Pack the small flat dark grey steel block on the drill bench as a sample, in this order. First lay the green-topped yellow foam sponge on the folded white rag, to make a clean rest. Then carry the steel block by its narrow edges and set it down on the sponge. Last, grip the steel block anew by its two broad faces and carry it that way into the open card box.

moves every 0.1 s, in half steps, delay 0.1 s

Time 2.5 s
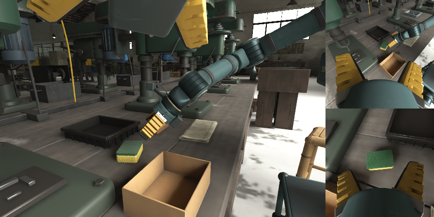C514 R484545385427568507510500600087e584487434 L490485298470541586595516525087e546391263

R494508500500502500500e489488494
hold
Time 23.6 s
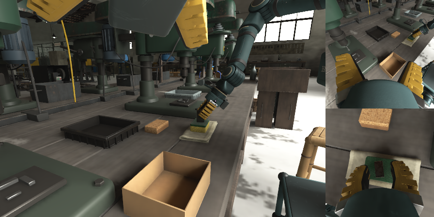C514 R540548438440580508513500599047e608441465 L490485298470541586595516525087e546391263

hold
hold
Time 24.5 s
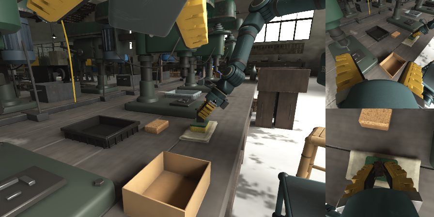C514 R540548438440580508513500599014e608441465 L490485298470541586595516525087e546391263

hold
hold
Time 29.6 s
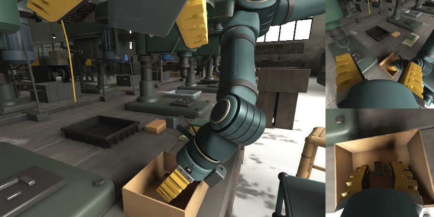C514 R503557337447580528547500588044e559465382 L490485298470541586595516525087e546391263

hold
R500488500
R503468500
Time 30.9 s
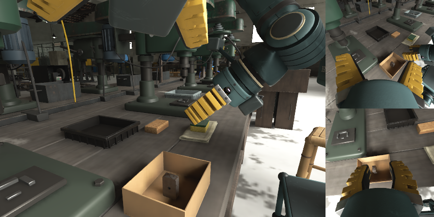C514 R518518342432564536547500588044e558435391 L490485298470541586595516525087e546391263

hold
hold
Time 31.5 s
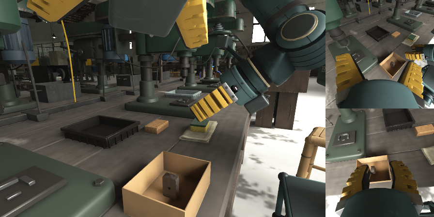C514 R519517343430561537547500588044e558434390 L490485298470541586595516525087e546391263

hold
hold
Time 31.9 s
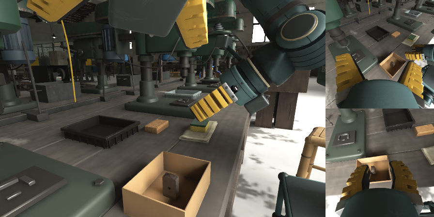C514 R519517343430561537547500588044e558435390 L490485298470541586595516525087e546391263

done
